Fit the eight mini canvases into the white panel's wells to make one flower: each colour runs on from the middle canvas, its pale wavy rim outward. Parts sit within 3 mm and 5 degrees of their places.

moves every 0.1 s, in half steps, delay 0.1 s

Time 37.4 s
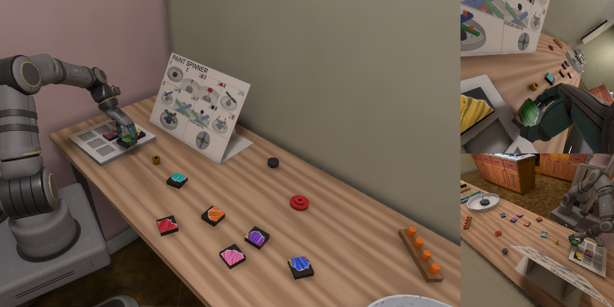C537 R412663487494600499582505443044t513511605i518566605m503567605e378583429

R370500540498520504500
R384504536499518503500
R408508529499516503500
R430512521499512503500
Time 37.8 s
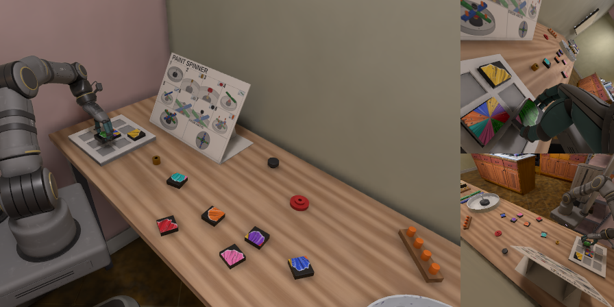C537 R392663494492600499575505434044t513511605i518566605m503567605e372589435

R454514514499508503500
R474514508
R488512503t502516497i499489498
R497508502
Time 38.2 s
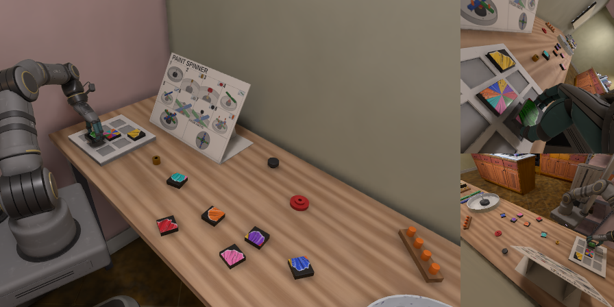C537 R384666496491600499572506431044t513511605i518566605m503567605e369593438

R500504500
hold
R502500499
hold
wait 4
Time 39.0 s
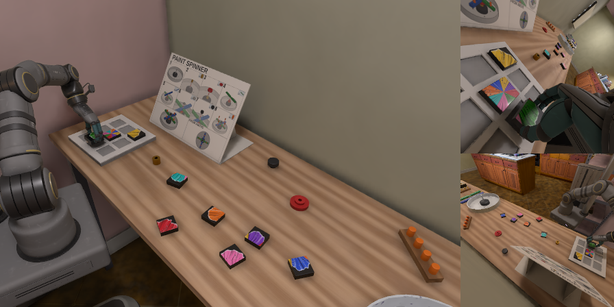C537 R384667497491600499572506431044t513511604i517566605m503567605e369594438

R503508501
R504516499
R504522499
R504522499
R504516499t500516498m501495499
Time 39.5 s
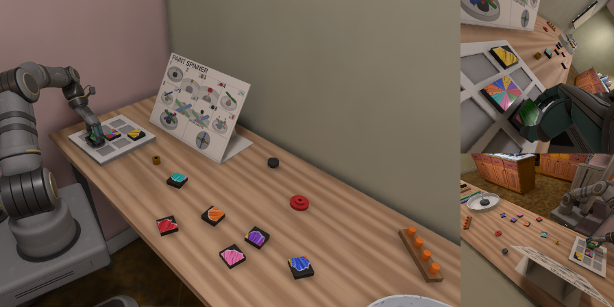C537 R384669497491600499572506431044t513511604i517566605m503567605e369594439

R507510500501500497500
R504508499500500490500
R500508500500500483500
R497506499501500484500
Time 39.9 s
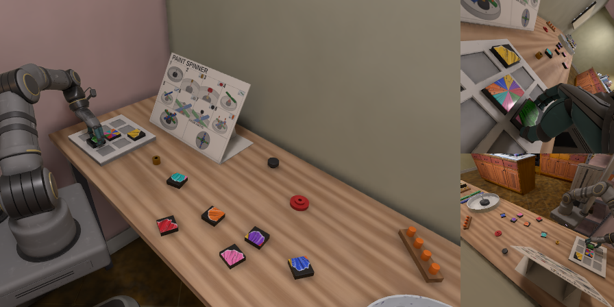C537 R384671497494600499572504431044t513510604i517566605m504567605e369595440

R499504498500500490500
hold
hold
hold
hold
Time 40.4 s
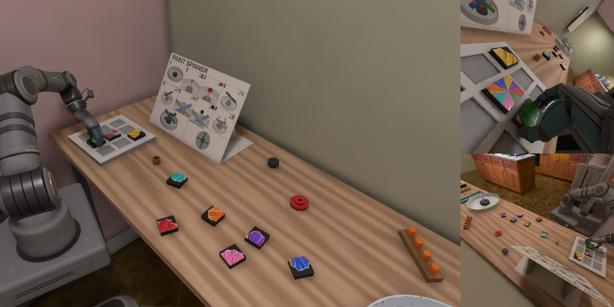C537 R384672497500600500572500431047t513508604i517567605m504568605e367597440

hold
R502500499t500508500i500495500m500498500
Rt500499500i500499500m500499500
Ri500501500m500501500
R502500499t500499500i500502500m500502500
R502498499t500499500i500502500m500503500
R502494499t500498500i500503500m500503500
R502484499t500496500i500505500m500505500
R503474498t500497500i500505500
R513464491500496500500
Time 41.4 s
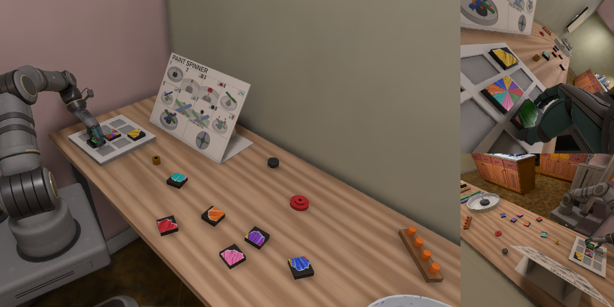C537 R384670497500600499573500431055t513505604i517572605m504572605e367596439

R527458479500492500500
R550464463500484500500
R572472446500476500500
R592486430500468500500
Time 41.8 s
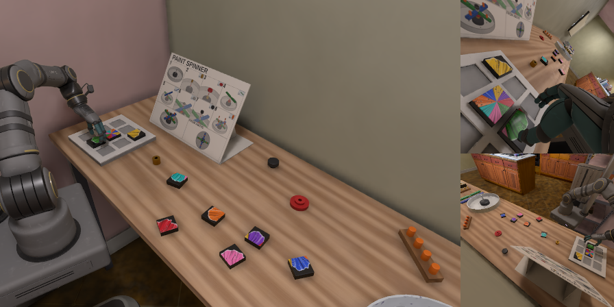C537 R390664492500600500577500436057t513505604i517574605m504573605e369589434

R608492417500462500500
R617496408500460500500
R620498406500458500500
R622500405500458500500
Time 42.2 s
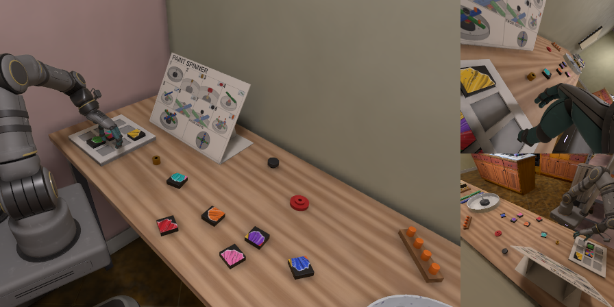C537 R405663481500600500587500451057t513505604i517574605m504573605e374580424

R620502406500458500500
R620500406500458500500
R620500406499458498500
R620500406499458498500
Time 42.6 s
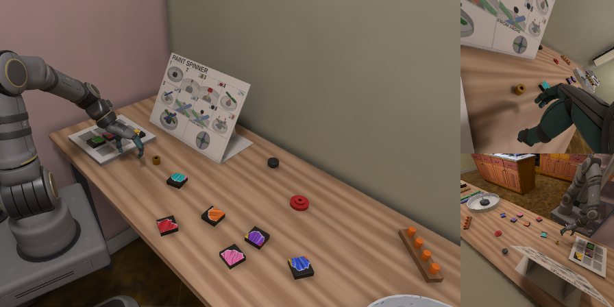C537 R427663464500600500597500476057t513505604i517574605m504573605e385571406

R619502404499458498500
R619502404500458500500
R617502405500458500500
R618500407500458500500e530502419
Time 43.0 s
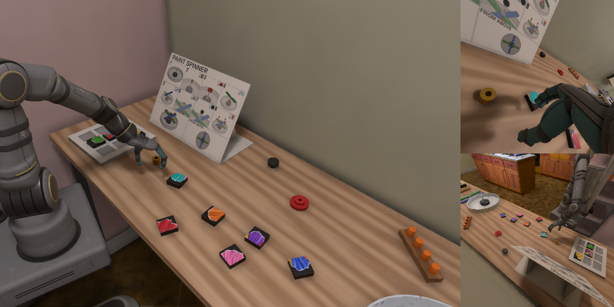C537 R443663451500600500600500496057t513505604i517574605m504573605e391569395

R618500407500458500500e523506434
R620500406500458500500e518506452
R620500406500458500500e519506470
R623496407501458497500e535512459
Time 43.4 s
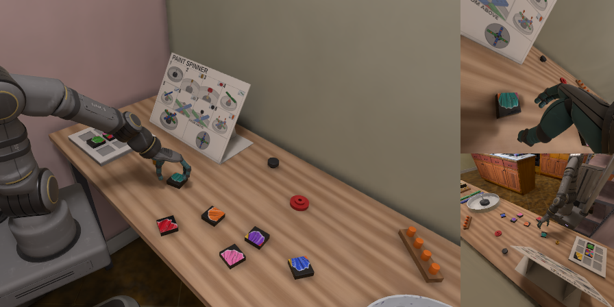C537 R462664437499600500598501519057t513505604i517574605m504573605e395569383

R623494407499458496500e565530417
R626496404499458496500e588560370
R624504401499460498500e599594343
R622508402498460501500
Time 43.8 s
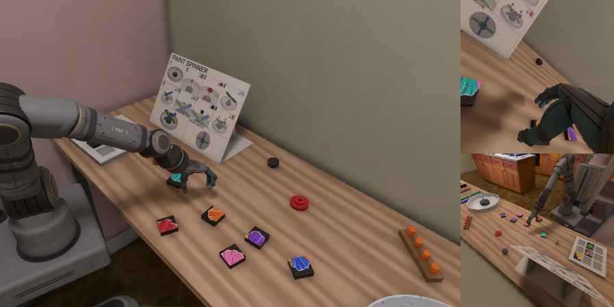C537 R481662423500600501591499541057t513505604i517574605m504573605e403573371

R620510403498458501500
R619510404498458501500
R617510405499458498500
R610514413499460498500
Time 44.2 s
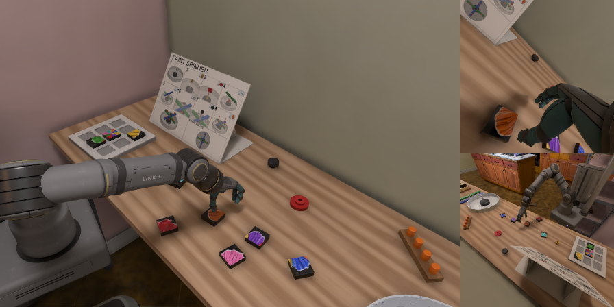C537 R501663407499600500580500560057t513505604i517574605m504573605e418594348

R600516422499464498500
R578518437500472500500
R559518452500478500500e542546515
R539514468500486500500e526520516
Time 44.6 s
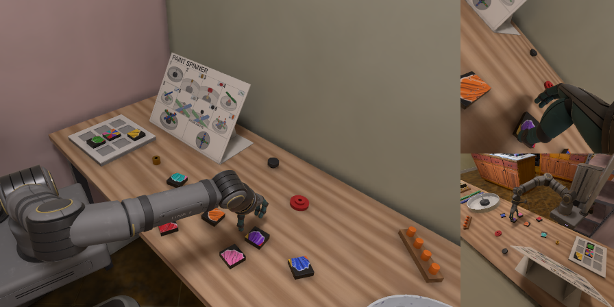C537 R516665395499600500567500574057t513505604i517574605m504573605e428612344

R525510480499492498500e517504515
R513504491499496498500
hold
hold
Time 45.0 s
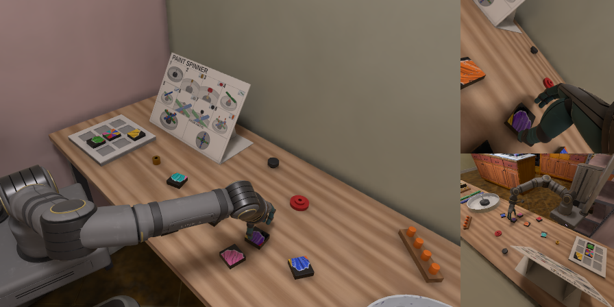C537 R520667392500600500563500578057t513505604i517574605m504573605e432615346

hold
hold
hold
hold
R499500503
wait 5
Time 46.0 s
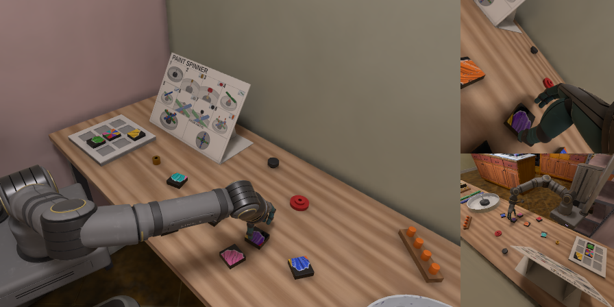C537 R520667392500600500563500578057t513505604i517574605m504573605e431615346

hold
R501510502
R501522502
R501534502e503506501
R500538500e501502502
R500534500e502500503
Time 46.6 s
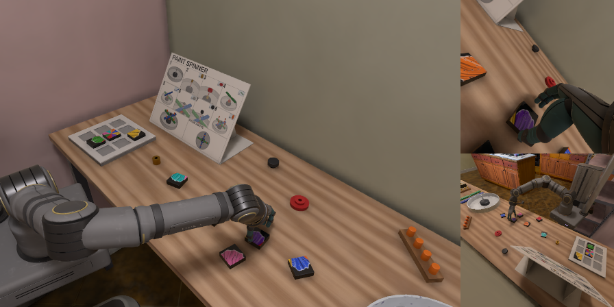C537 R520671392500600500563500578057t513505604i517574605m504573605e432615346

R500526500e501502502
Re500502500
hold
R500502500
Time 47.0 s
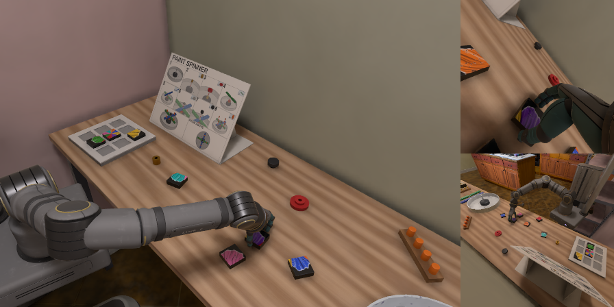C537 R520675392500600500563500578057t513505604i517574605m504573605e432616346

hold
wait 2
Rt500506500i500495500m500495500
hold
Ri500495500m500495500
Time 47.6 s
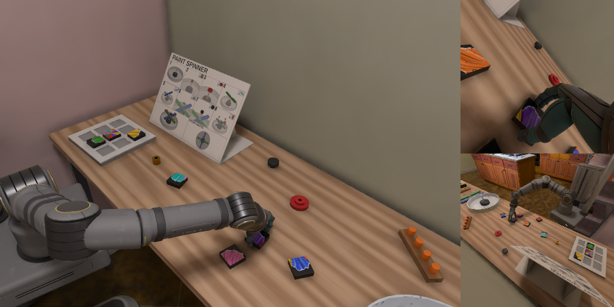C537 R520675392500600500563500578050t513508604i517570605m504570605e432616346

Rt500505500i500495500m500495500
Rt500501500i500499500m499500500
Rt500507500i500496500m500499500
Rt500513499i500493500m500497500
Rt501516498i500491499m500495499
R501496502m500495499
R501488502t501516498i500489499m500493499
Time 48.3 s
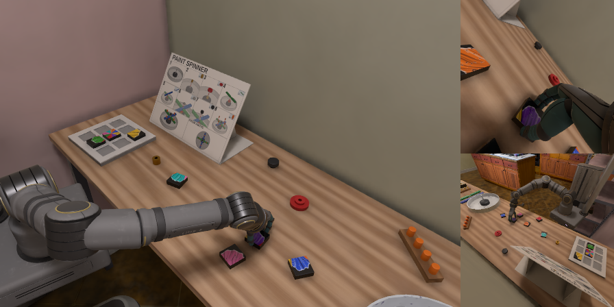C537 R520675392500600500563500578044t513511605i518568606m503568605e432616346

R495476506
R486462515500506500500
R467452530500512500500
R449446549500522500500
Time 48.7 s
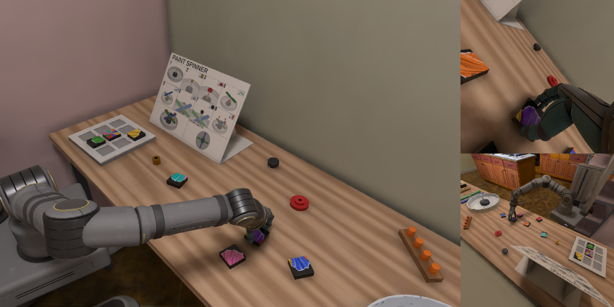C537 R519671393500600500564500577044t513511605i518567606m503568605e430612346

R428450568499530503500
R409462584499538503500
R399478593499542503500
R392492598501544504500
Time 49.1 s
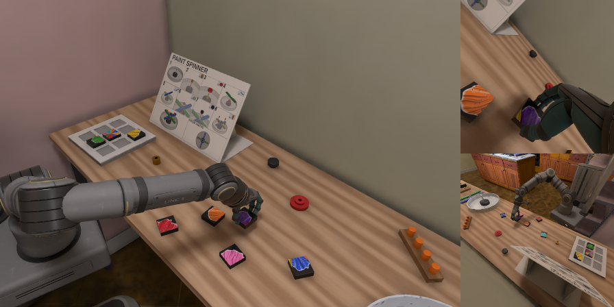C537 R508663404500600500576501565044t513511605i518567606m503568605e421594351

R391500599501544504500
R391502599501544504500
R391502599499546503500
R392502598499546503500
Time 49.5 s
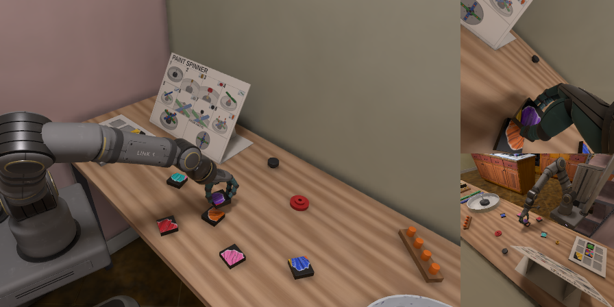C537 R490663420498600500589502546044t513511605i518567606m503568605e410575373

R392502598499546503500
R394500597499546503500
R394498597499546503500
R394498597499546503500
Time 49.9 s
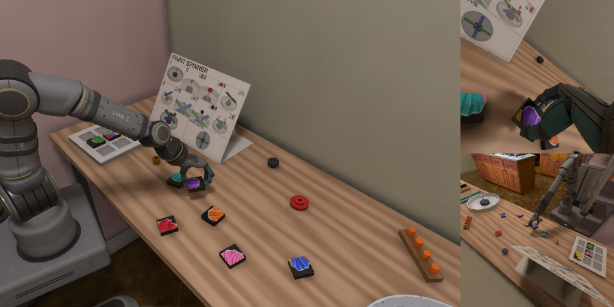C537 R475663434496600500597504525044t513511605i518567606m503568605e399570390

R395498598498546501500e514502510
R395498598498546501500e559510498
R395498598498546501500e592520507
R396498600499548503500
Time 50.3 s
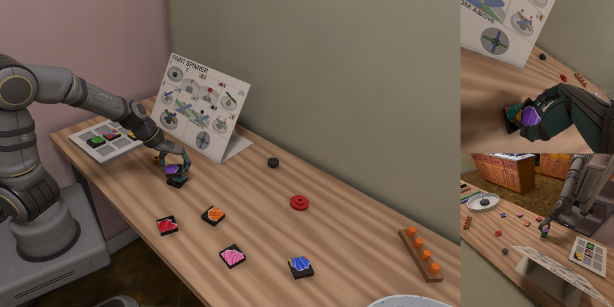C537 R456663451495600500600505497044t513511605i518567606m503568605e401570394

R394500599498546504500e616548556
R392500601497546502500e616566581
R403502585497540502500e614582585
R430502560496530501500e602588568
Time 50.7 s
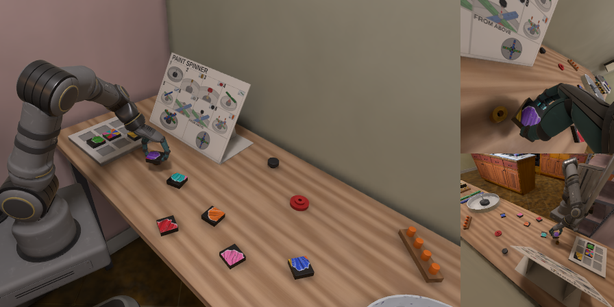C537 R439663467493600500596506472044t513511605i518567606m503568605e419579404

R451504538496518501500e604602550
R466502528498510501500e619642542
R480498521501512502500e620674537
R493496512504512502500e587646525
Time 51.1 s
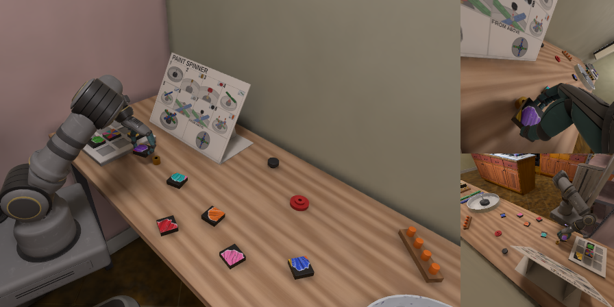C537 R430663475493600499593506463044t513511605i518567606m503568605e437599412

Re547592512
hold
hold
hold
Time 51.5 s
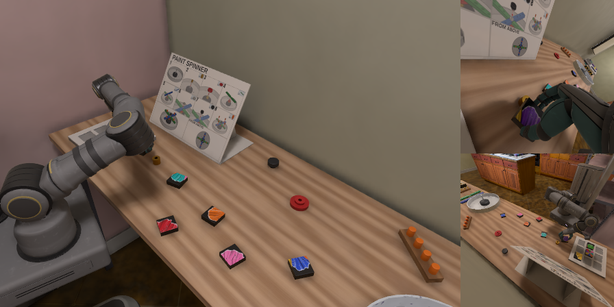C537 R430663476492600501591507458044t513511605i518567606m503568605e443610414

hold
R502498499
hold
R504492499502500499500
R507482500504498499500e497482488
R512462504511494502500e491460472
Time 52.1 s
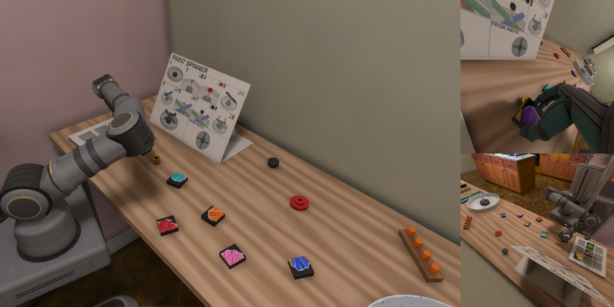C537 R430663476492600501591507458044t513511605i518567606m503568605e443610414

R519442506517490503500e484438455
R526428509522486504500e478426443
R527422508524484503500e472424437
R526424509524484503500e471432440
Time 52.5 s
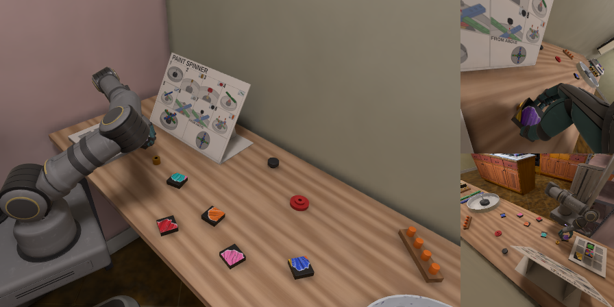C537 R433654477491599509592512464044t513511605i518567606m503568605e440599405

R523430509521486503500e477452448
R519444506518490502500
R515460504514494503500
R509474503508496502500
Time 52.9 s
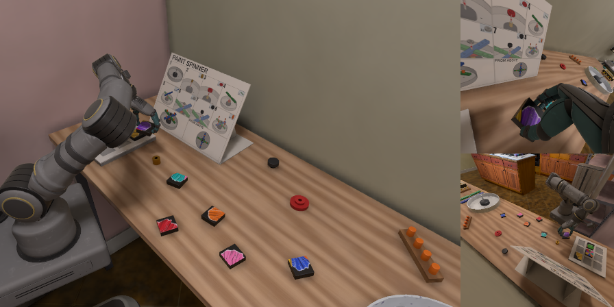C537 R436643479488597520595517472044t513511605i518567606m503568605e437593398

hold
R503494501
hold
hold
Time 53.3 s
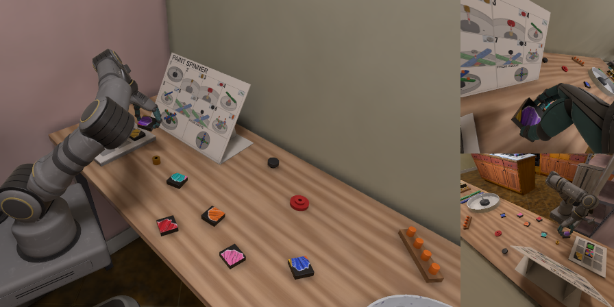C537 R437641480487597522595518474044t513511605i518567606m503568605e437593397

hold
hold
R501500497
hold
hold
R502500499
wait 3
R502494496
R504484492500504500500
R508468487497506499500e483478492
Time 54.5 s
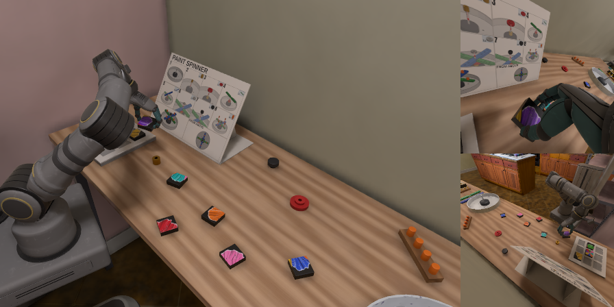C537 R437640479488597522595518474044t513511605i518567606m503568605e437593397

R509452482496510501500e470464489
R509436477494512499500e457452486
R504426471494516499500e444444485
R497418468492516498500e429440485
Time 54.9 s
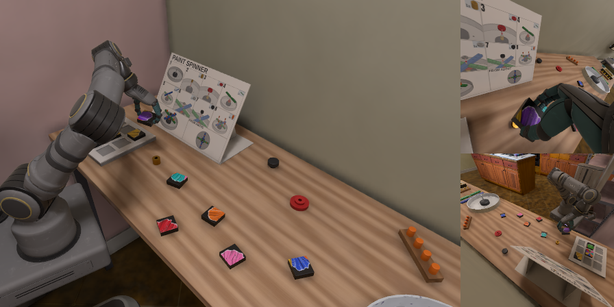C537 R438632476489597521593517468044t513511605i518567606m503568605e431586395

R489418469492516498500e417436489
R479422473490516500500e403436496
R473432478491516501500e392438501
R467446484491514501500t502516497i499490498m501494498e379446507
